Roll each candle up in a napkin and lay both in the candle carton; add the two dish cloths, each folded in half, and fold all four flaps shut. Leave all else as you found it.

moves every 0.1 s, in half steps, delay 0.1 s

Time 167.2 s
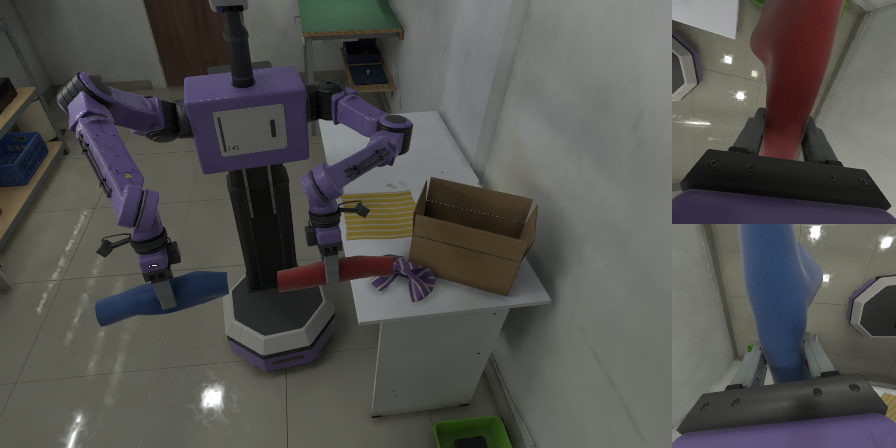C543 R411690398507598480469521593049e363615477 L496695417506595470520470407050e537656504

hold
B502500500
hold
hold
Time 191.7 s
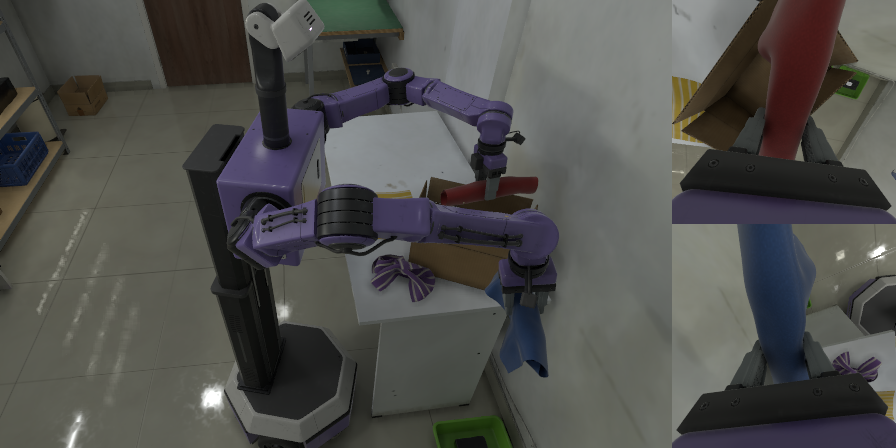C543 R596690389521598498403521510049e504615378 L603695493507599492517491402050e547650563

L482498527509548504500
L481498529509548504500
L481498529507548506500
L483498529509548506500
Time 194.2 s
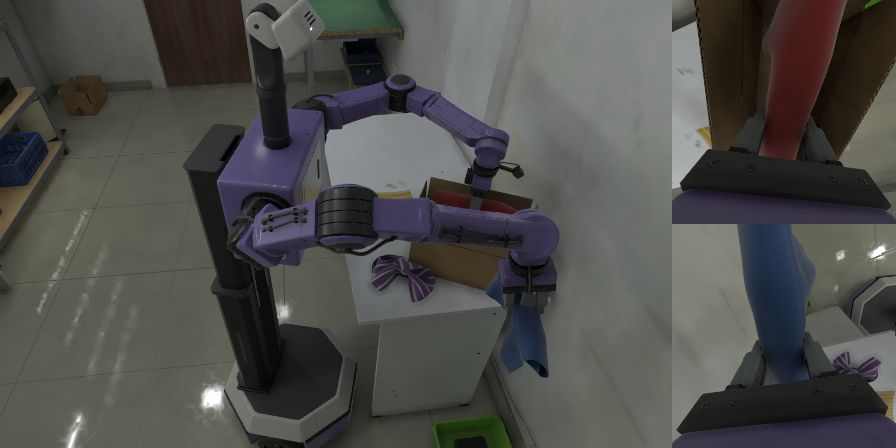C543 R597690390521598498403521510049e504615378 L602719500500600501464501407050e547656563

L498630502505500497500
L500626502505500497500
L499616504505500495500
L499604504507500495500
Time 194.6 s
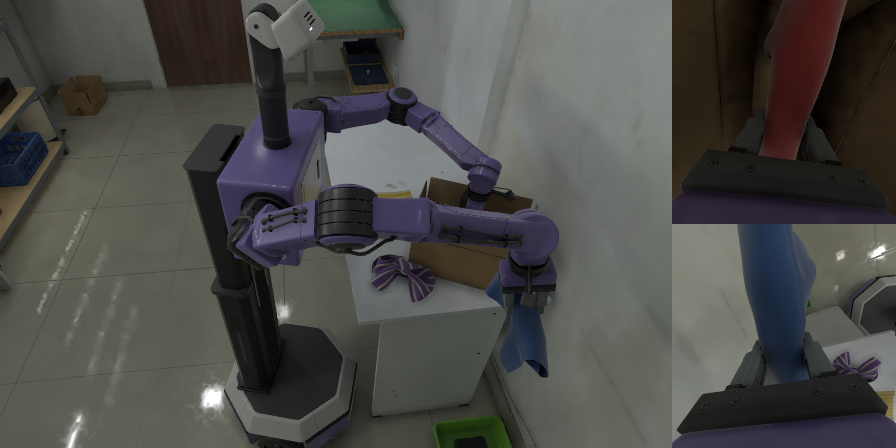C543 R597690389521598498403521510049e504615378 L602739501501600504464504407050e548665561

L499594506510502494500
L500586508512500494500
L502576509512500494500
L504568511512500494500
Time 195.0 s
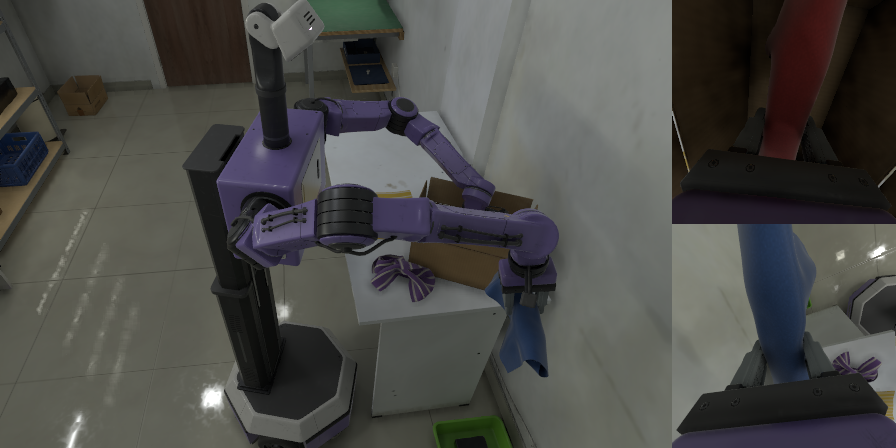C543 R596690390521598498403521510049e504615378 L602755501503600509464510407050e549672558

L503556513512500494500
L504548517512500494500
L506540520512500494500
L509534525512500494500
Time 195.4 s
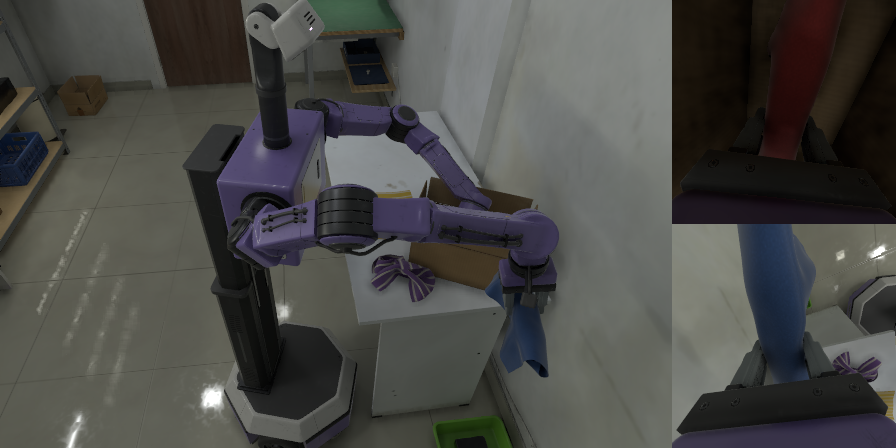C543 R596690389521598498403521510049e504615378 L603764504506599515465516408050e549676554

L510528527511500496500
L510520529511500496500
L507512522
L505504513
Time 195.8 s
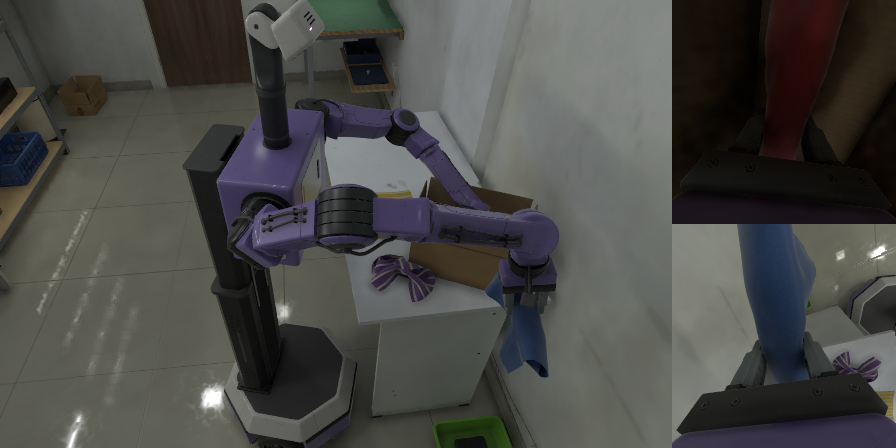C543 R596690389521598498403521510049e504615378 L604769508508597521465523409050e549678552

hold
hold
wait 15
L500502502
L499506504
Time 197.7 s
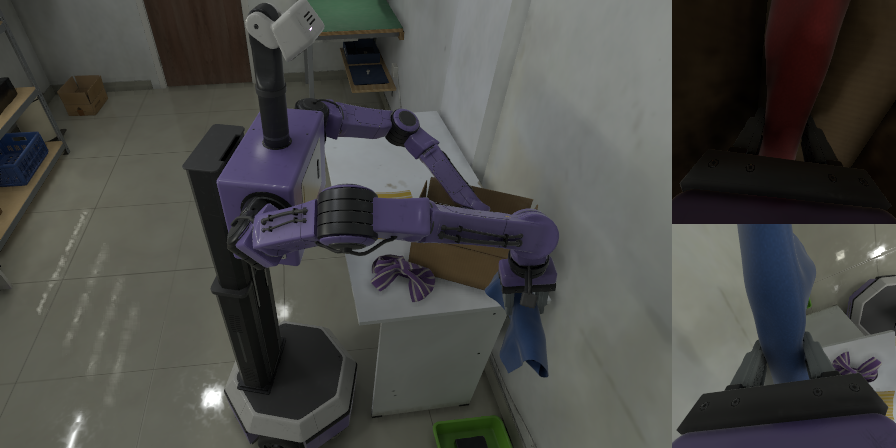C543 R596690389521598498403521510049e504615378 L605769509508597522465524409050e549678551

L501510506
L501512506
hold
L499506504
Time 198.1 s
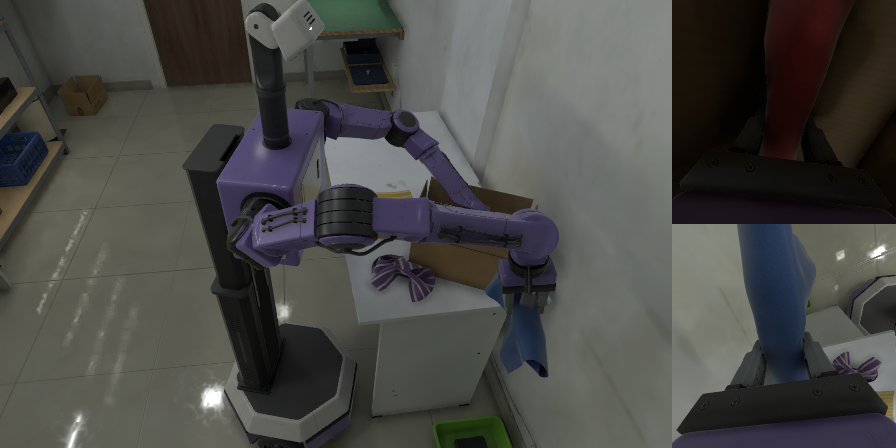C543 R596690389521598498403521510049e504615378 L605771509508597522465524409050e549679551

hold
hold
hold
hold
L500502502500500498514
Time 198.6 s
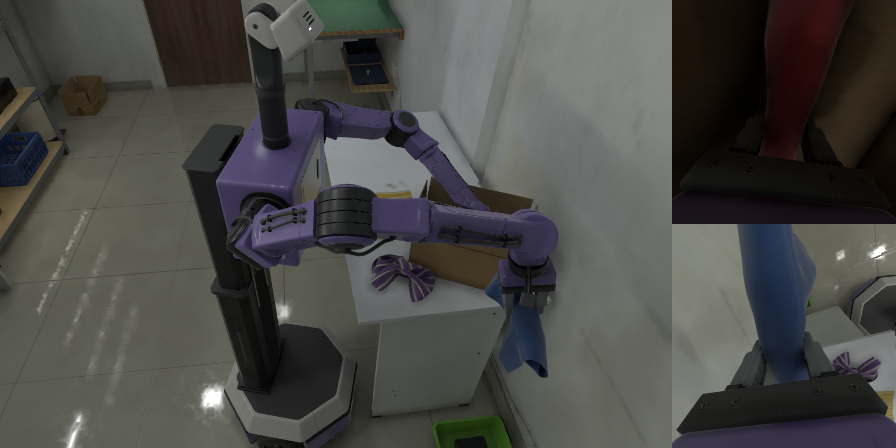C543 R596690389521598498403521510049e504615378 L605771509508597522465524409050e549679551

L500500502
hold
hold
hold
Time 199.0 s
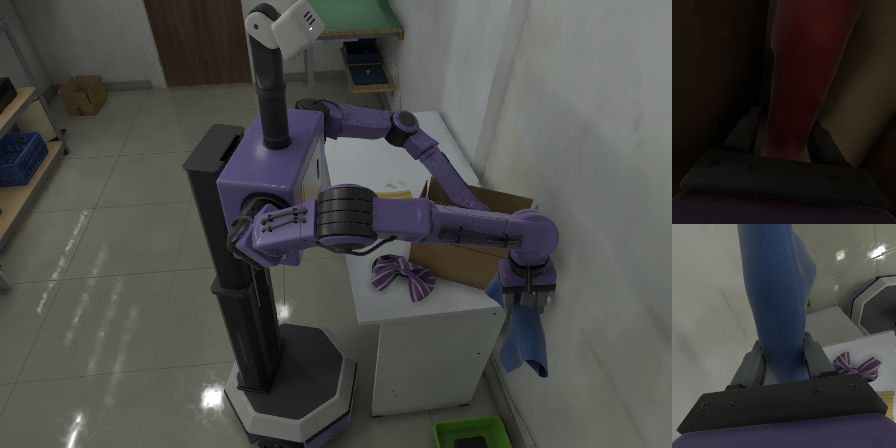C543 R596690390521598498403521510049e504615378 L605771510509597522465524409064e549679552

hold
L498488498
L497476495
L495464493
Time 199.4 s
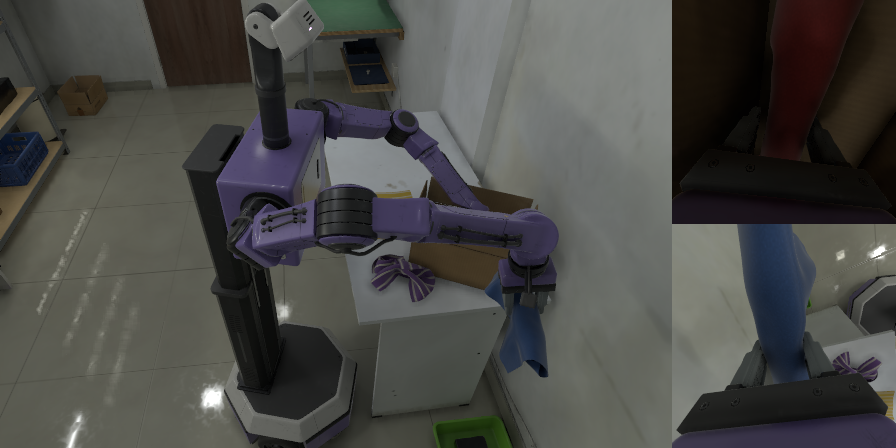C543 R596690389521598498403521510049e504615378 L605771510509597522465524409064e549679552

L496456491
L494450488
L495446487500502502500
L493440484495500503500
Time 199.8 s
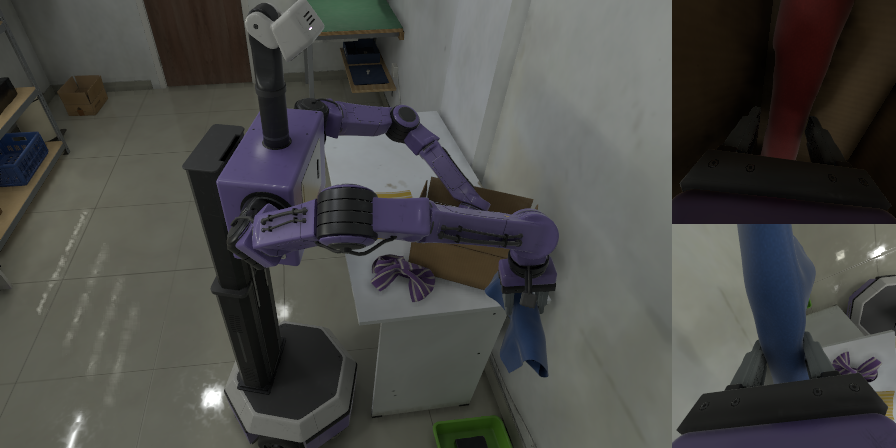C543 R596690389521598498403521510049e504615378 L605765508509597522465524409064e549675553

L493436484490500506500
L492428482486500507500
L493422478482500508500e494476527
L490414479482500508500
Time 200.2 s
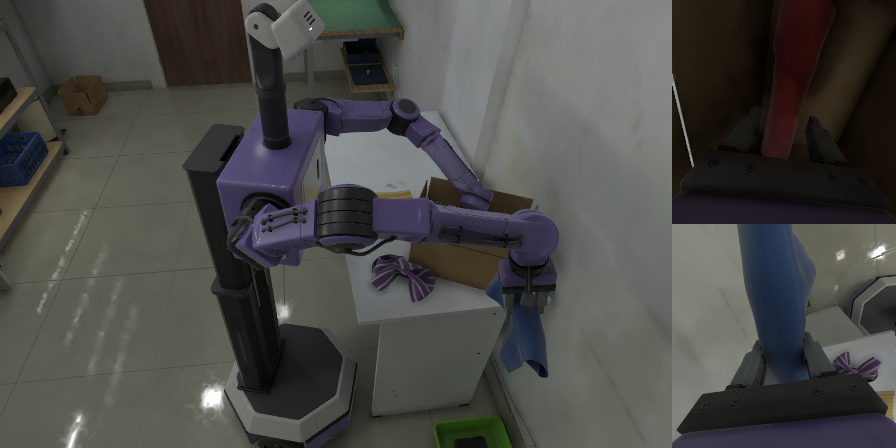C543 R596690389521598498403521510049e504615378 L604755506507598519465520409064e550670556

L492406482482500508500
L491398488484500507500
L492390492487500505500
L491382494488500506500
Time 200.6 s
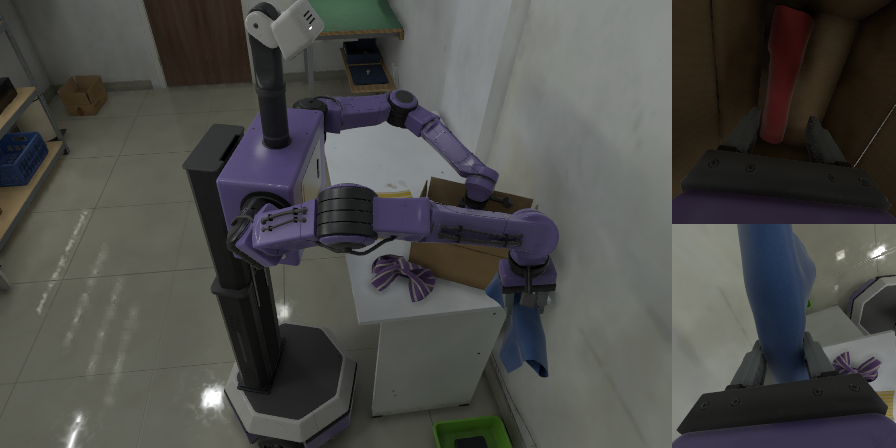C543 R596690389521598498403521510049e504615378 L602741503503600509464510407064e548666560

L491374494491500504500
L491366496491500504500
L493366496491500504500
L494398499
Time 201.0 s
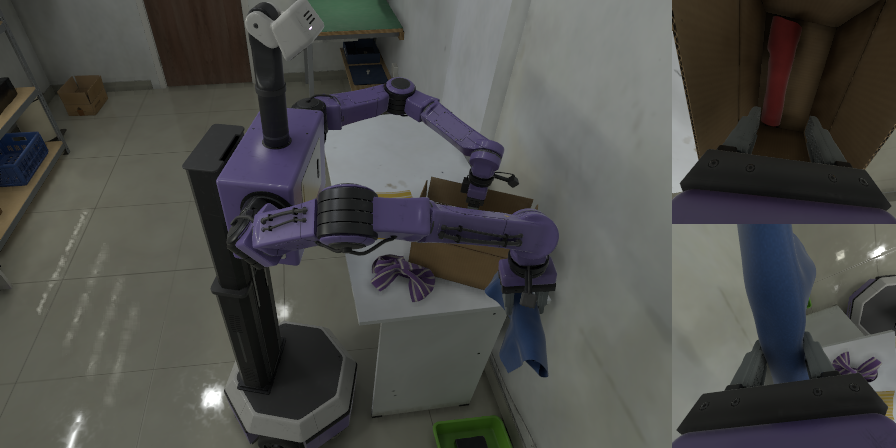C543 R596690390521598498403521510049e504615378 L601722502502600503464503407064e547657564

L496440499
hold
hold
hold
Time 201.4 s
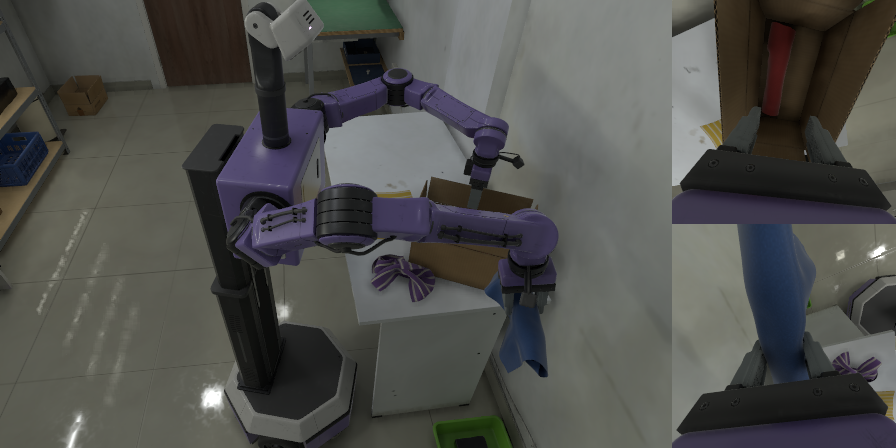C543 R596690389521598498403521510049e504615378 L601709502500600500464500407064e546652565

hold
hold
hold
hold
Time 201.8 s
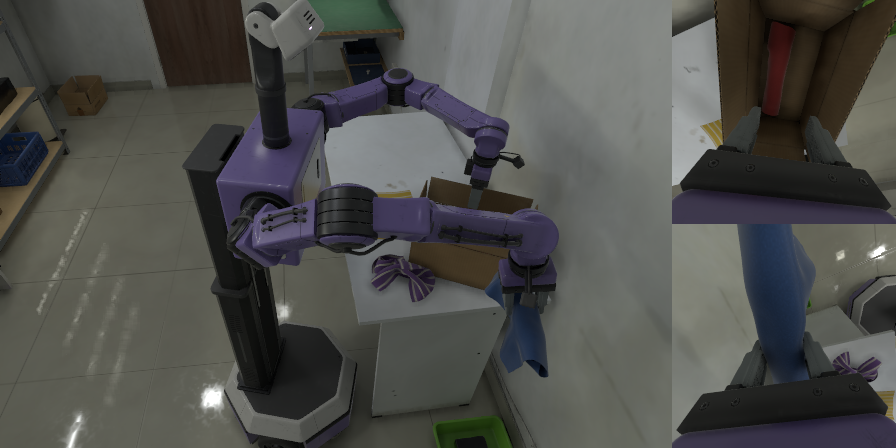C543 R596690389521598498403521510049e504615378 L601709501500600500464500407064e546652565

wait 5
B500500502
B500500504
B500500507
B500500510
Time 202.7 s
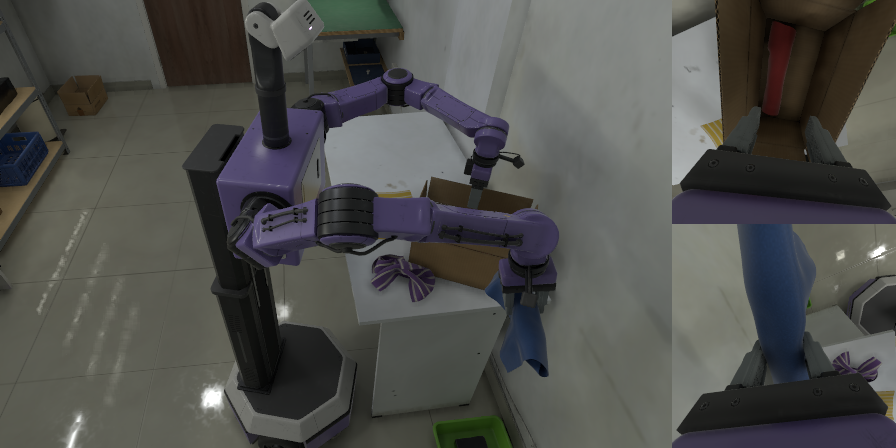C543 R597690390521598498403521509049e505615378 L601709502500600500464500407064e546652565

B500500513
B500500515
B500500516
B500500517
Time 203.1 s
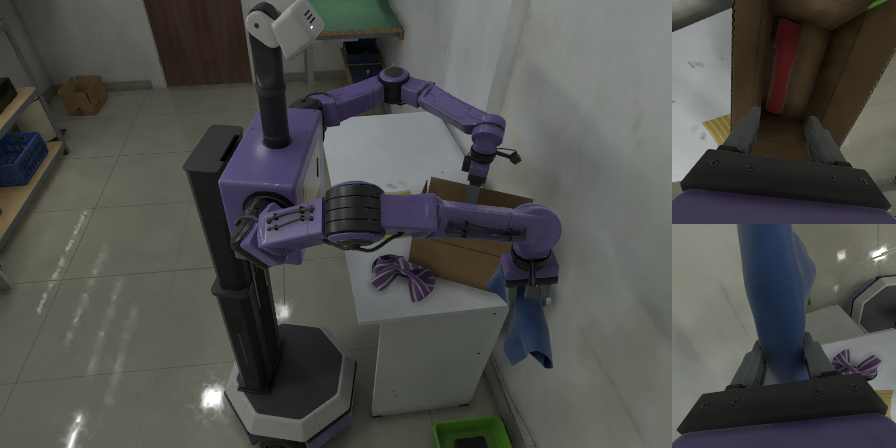C543 R599690395521598499402521506049e508615380 L600709507500600500467500406064e543652568

B500500518
B500500519
B500500518
B500500518
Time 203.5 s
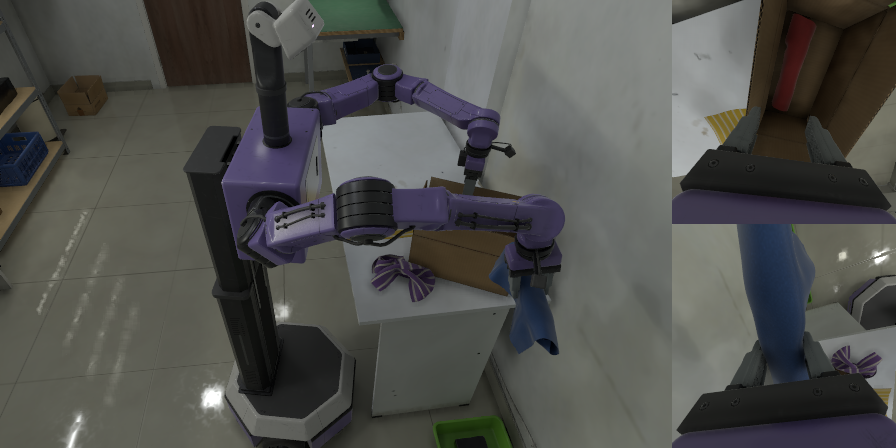C543 R603690402521598500402521501049e513615383 L598709514500600500472500404064e538652573

B500500517
B500500516
B500500513
B500500511
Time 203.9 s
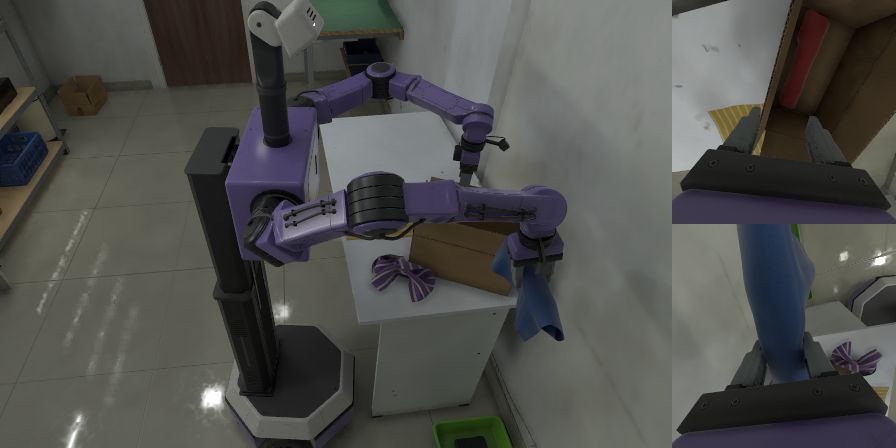C543 R607690409521598501402521497049e517615386 L596709521500600500476500403064e533652577

B500500509
B500500506
B500500503
B500500502
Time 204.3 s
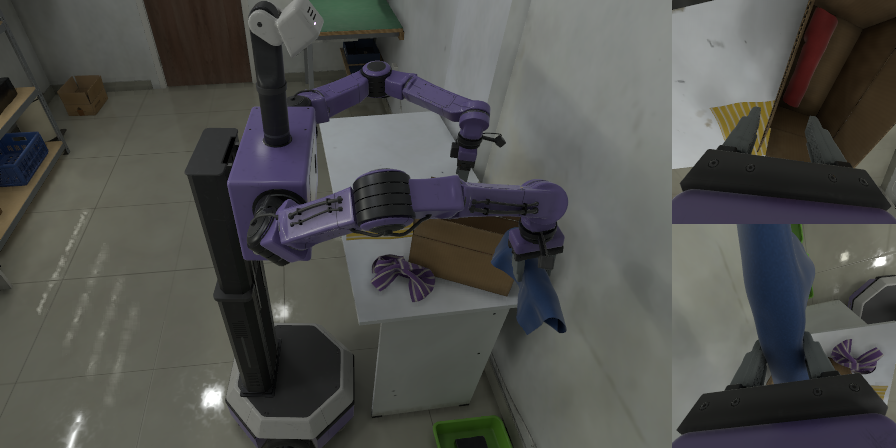C543 R608690413521598501402521494049e519615388 L595709524500600500479500402064e531652579

B500500503
B500500505
B500500508
B500500511
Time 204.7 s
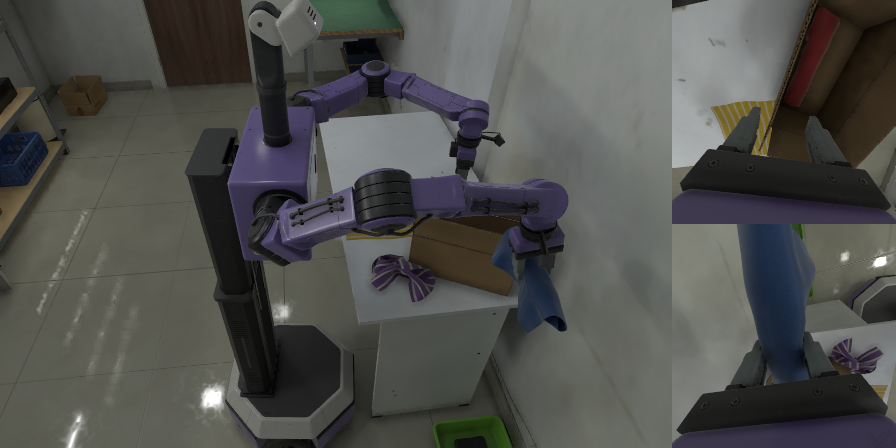C543 R609690414521598502402521493049e520615388 L594709525500600500480500402064e530652579

B500500513
B500500515
B500500517
B500500518
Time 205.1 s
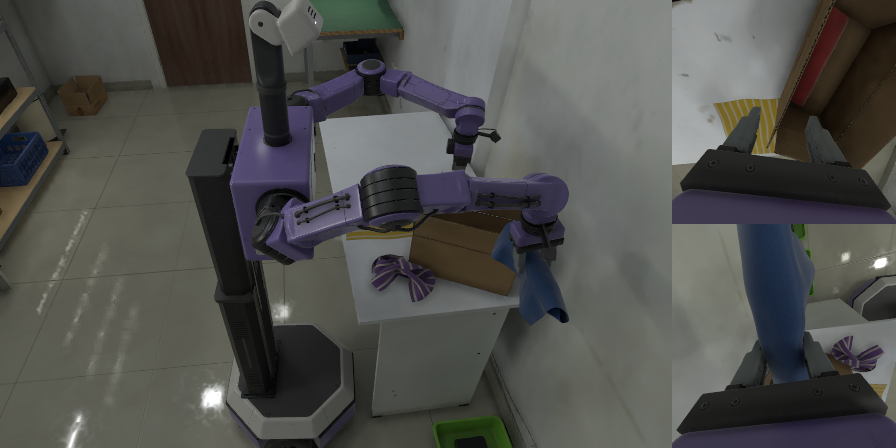C543 R611690420521598502403521490049e523615390 L593709530500600500483500401064e526652582

B500500518
B500500518
B500500518
B500500518
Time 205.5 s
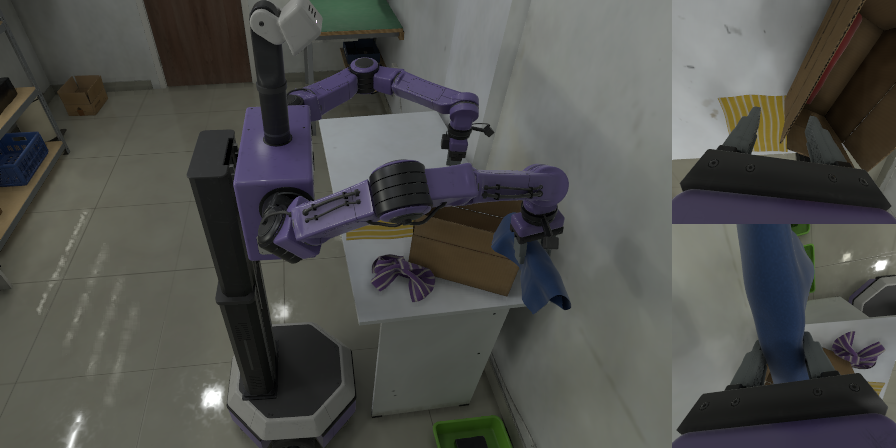C543 R613690428521598503403521485049e527615394 L590709537500600500488500401064e521652585

B500500516
B500500515
B500500512
B500500510
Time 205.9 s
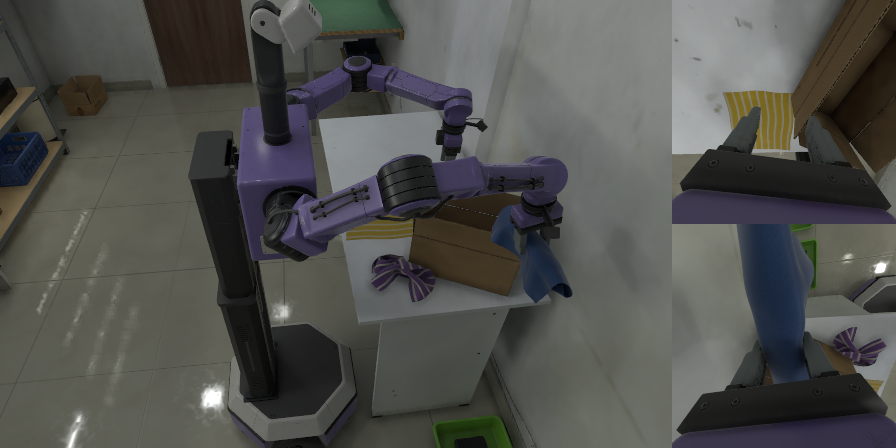C543 R615690435521598504404521481049e531615397 L587709543500600500492500400064e516652588

B500500507
B500500505
hold
B500500502
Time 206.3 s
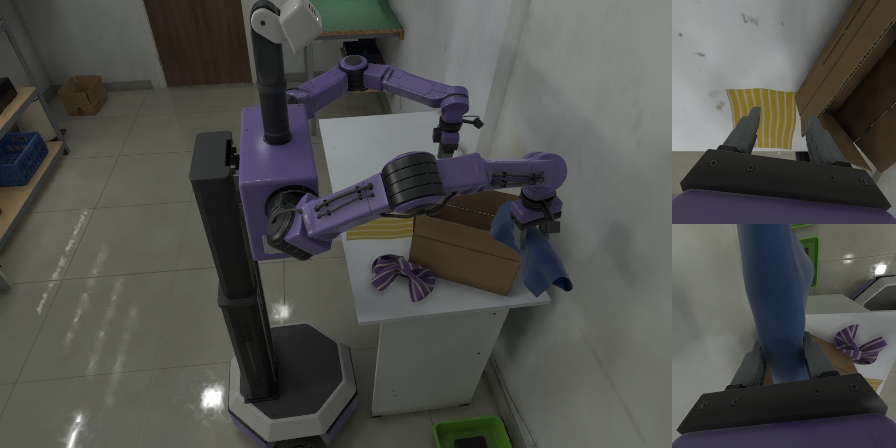C543 R616690439520598505405521479049e532615399 L585709546500600500495500400064e513652590

B500500504
B500500507
B500500510
B500500512
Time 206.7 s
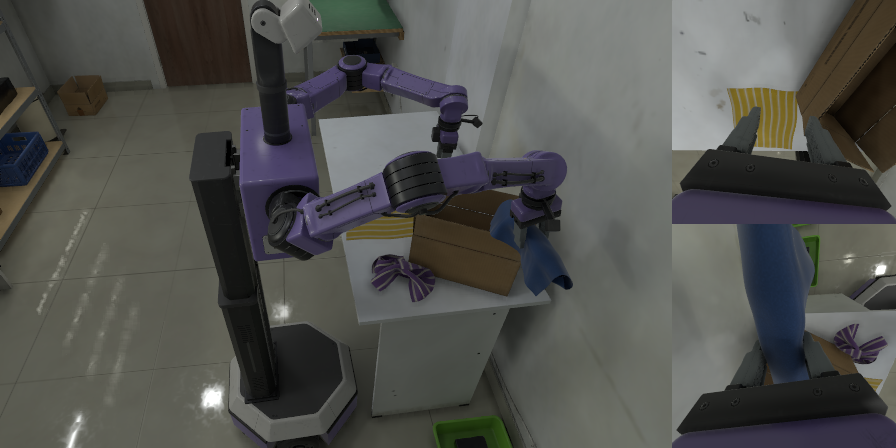C543 R617690440520598505405521478049e533615400 L585709548500600500496500400064e512652590

B500500514
B500500516
B500500518
B500500519
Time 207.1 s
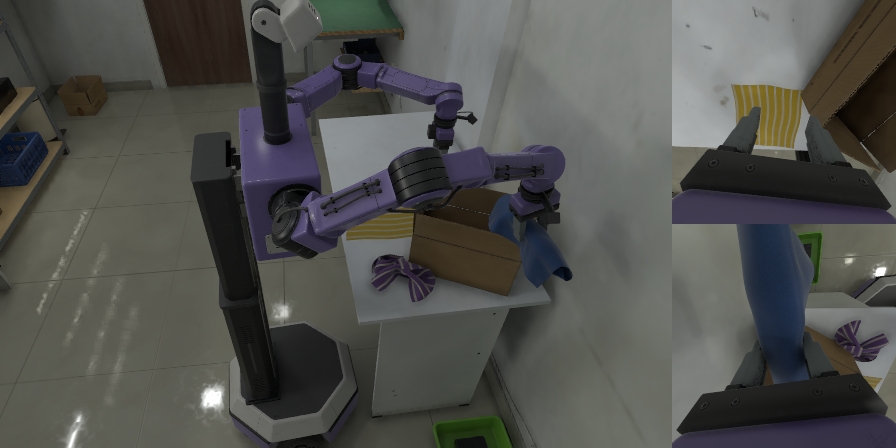C543 R618690446520598506406521474049e536615403 L582709553500600500499500400064e508652592

B500500518
B500500518
B500500517
B500500517
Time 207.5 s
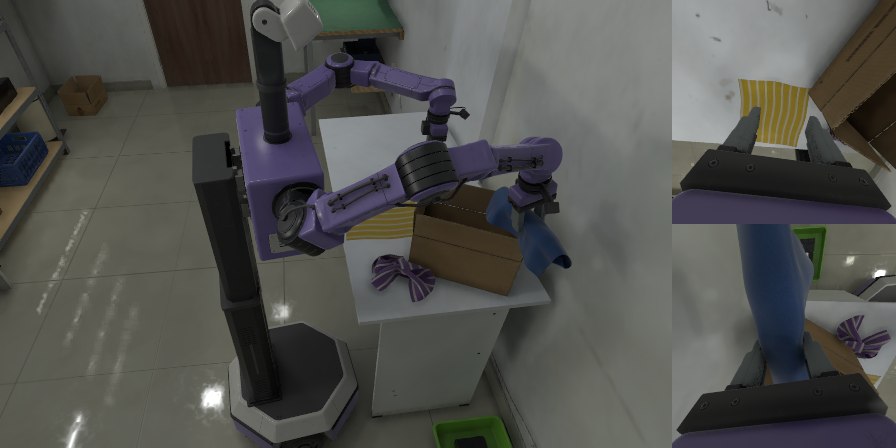C543 R619690455520598507407521470049e540615407 L578709559500600500504500400064e502652595

B500500515
B500500513
B500500511
B500500508
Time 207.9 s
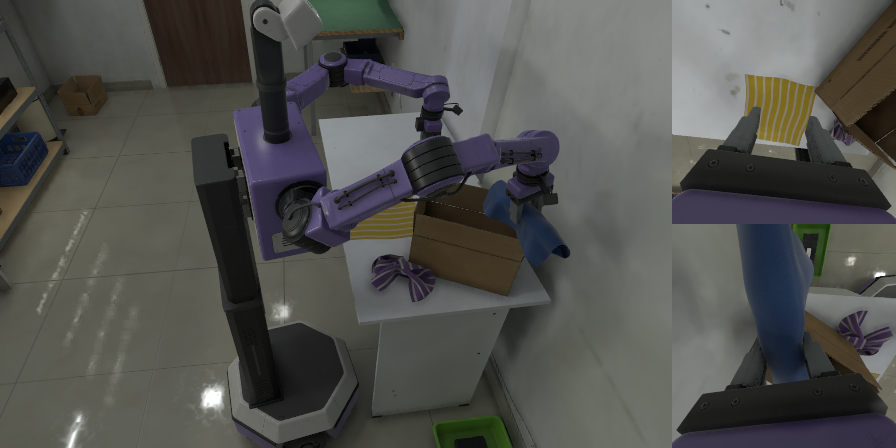C543 R620690462520598508408521466049e542615411 L574709564500600500509500400064e497652597

B500500506
hold
B500500502
B500500503
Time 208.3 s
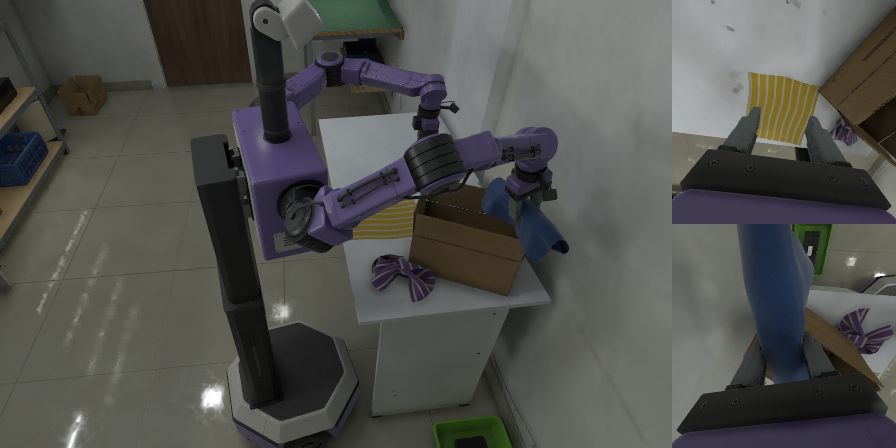C543 R620690465519598508409521464049e544615413 L573709567500600500510500401064e495652598

B500500506
B500500509
B500500512
B500500514
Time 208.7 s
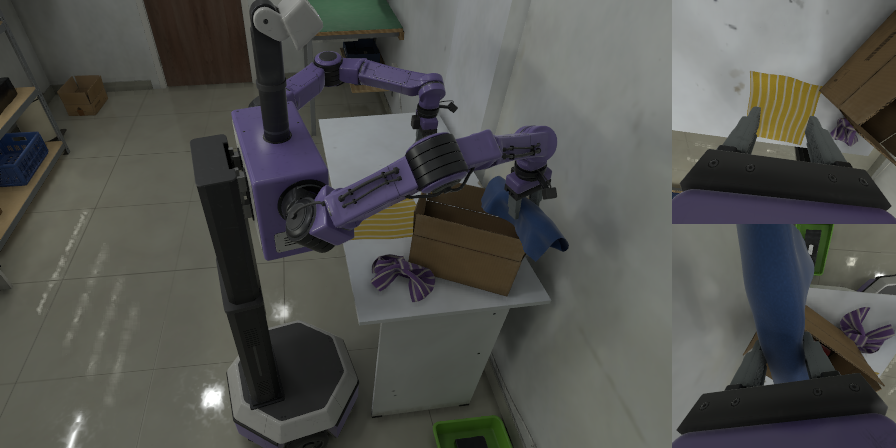C543 R620690467519598508410521463049e544615414 L571709568500600500512500401064e493652598

B500500516
B500500517
B500500518
B500500518
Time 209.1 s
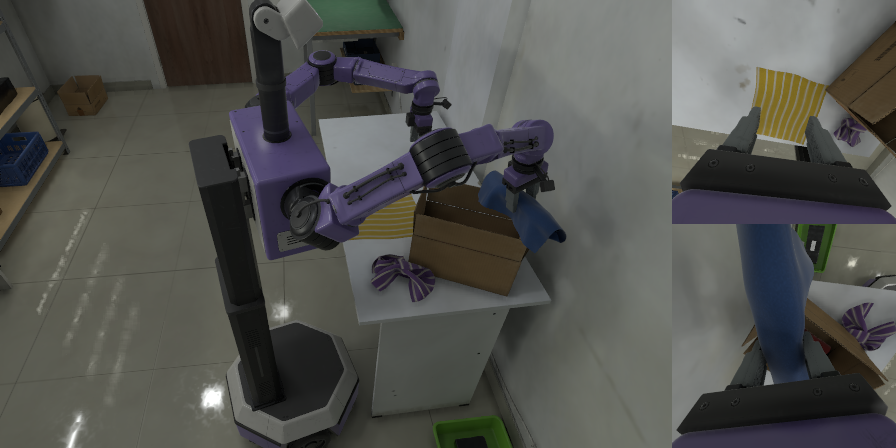C543 R620690474519598509411521459049e547615418 L567709573500600500516500401064e488652600

B500500518
B500500518
B500500517
B500500515
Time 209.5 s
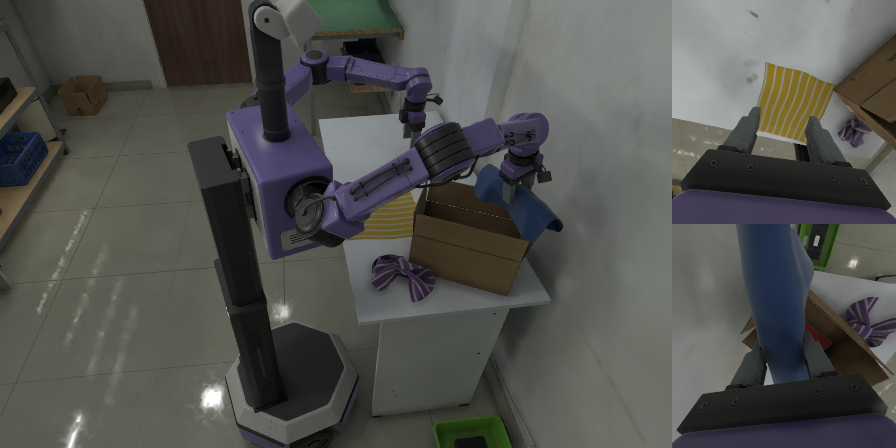C543 R620690483519598510413521455049e550615423 L562709579500600500521500402064e482652602

B500500513
B500500511
B500500509
B500500506
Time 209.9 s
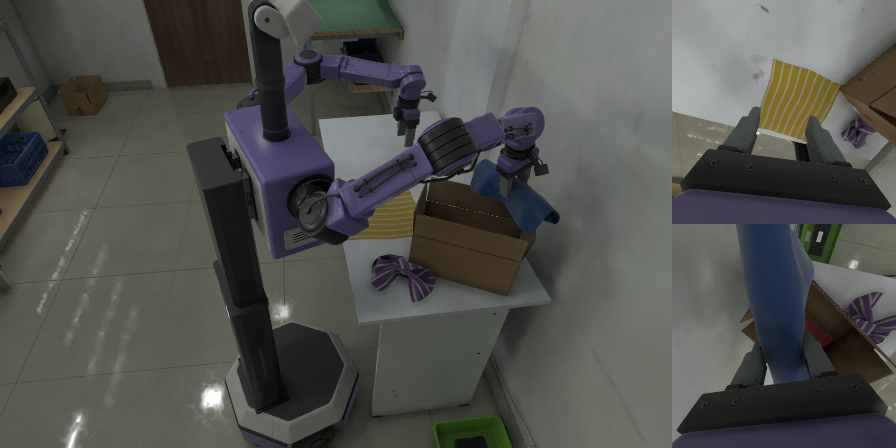C543 R620690489518598511415521451049e552615426 L558709583500600500525500403064e477652603

hold
B500500503
B500500505
B500500510
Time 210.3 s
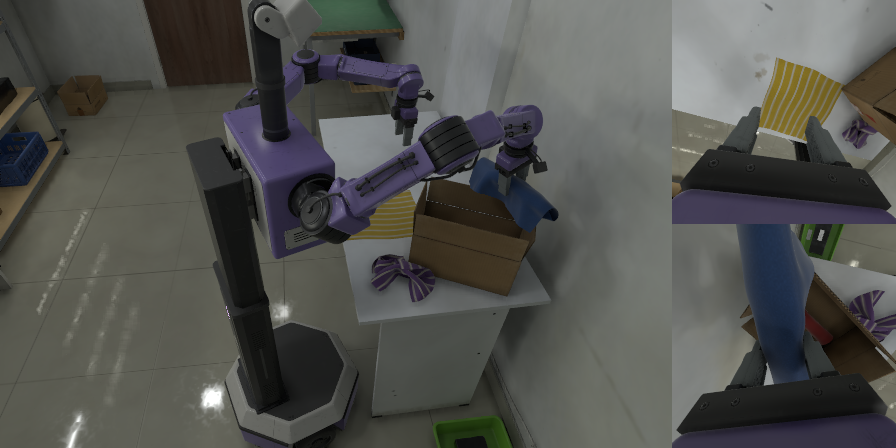C543 R620690491518598511416521450049e552615428 L557709584500600500526500403064e475652603

B500500514
B500500516
B500500516
B500500513
